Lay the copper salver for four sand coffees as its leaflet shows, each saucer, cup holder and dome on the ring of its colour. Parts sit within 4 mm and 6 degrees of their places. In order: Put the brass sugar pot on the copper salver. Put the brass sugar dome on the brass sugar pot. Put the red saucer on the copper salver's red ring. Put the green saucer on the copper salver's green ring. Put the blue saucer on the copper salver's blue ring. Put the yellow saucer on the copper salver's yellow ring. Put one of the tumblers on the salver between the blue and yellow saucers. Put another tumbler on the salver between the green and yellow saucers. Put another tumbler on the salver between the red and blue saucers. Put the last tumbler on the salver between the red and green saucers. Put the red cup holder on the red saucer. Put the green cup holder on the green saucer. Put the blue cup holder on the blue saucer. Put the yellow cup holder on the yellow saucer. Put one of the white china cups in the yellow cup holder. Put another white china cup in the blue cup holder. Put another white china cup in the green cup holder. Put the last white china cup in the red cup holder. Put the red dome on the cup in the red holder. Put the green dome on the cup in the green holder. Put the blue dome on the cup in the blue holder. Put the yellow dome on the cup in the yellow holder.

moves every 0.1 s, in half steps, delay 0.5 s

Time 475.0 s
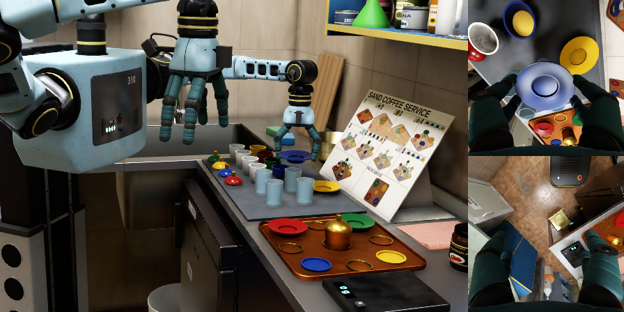C515 R488546465500600500536500593112t519434631i519566631m481566631r481434631e416510447 L545600622499600494599500485078t519545631i519451631m481453631r481546631e487550672

L496498359497514500500
L496498359499514498500
L498498361499512498500
L498502361499512498500
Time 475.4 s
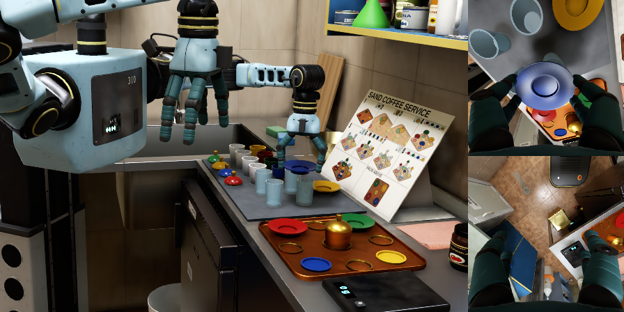C515 R488546465500600500536500593112t519434631i519566631m481566631r481434631e416510447 L545600598498600494597500478078t519545631i519451631m481453631r481546631e501553659

L498506361499512498500
L498510361499512498500
L496514362499512498500
L497524364499512498500
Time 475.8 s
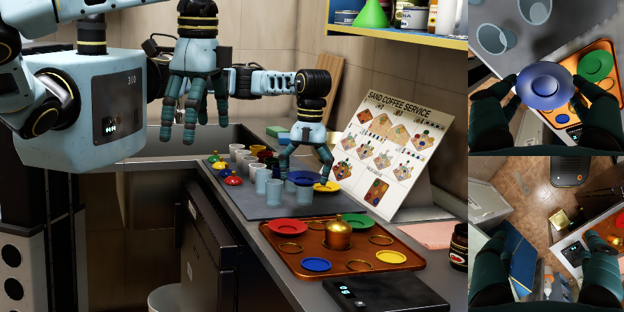C515 R488546465500600500536500593112t519434631i519566631m481566631r481434631e416510447 L546600573498600494595500470078t519545631i519451631m481453631r481546631e513556641

L497534366499514498500
L498552379497512497500
L499568396497510497500
L498576423497506497500
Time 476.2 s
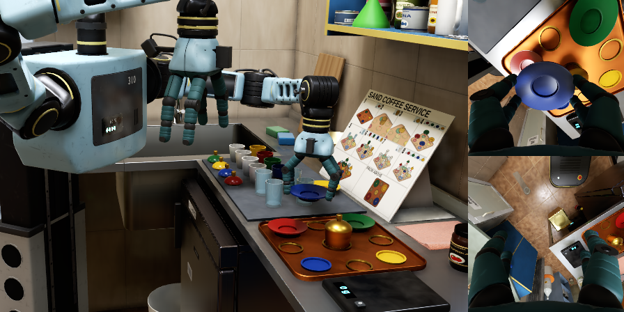C515 R488546465500600500536500593112t519434631i519566631m481566631r481434631e416510447 L546601549497600494593501463078t519545631i519451631m481453631r481546631e518557619

L501570455497504497500
L500552482
L502528496
hold
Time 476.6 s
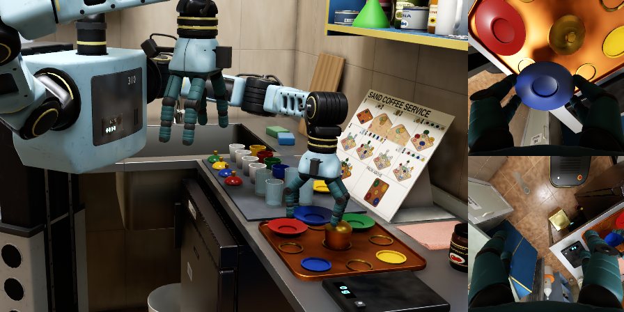C515 R488546464500600500536500593112t519434631i519566631m481566631r481434631e416510446 L546608526496600495590501456078t519545631i519451631m481453631r481546631e516558597

hold
hold
hold
hold
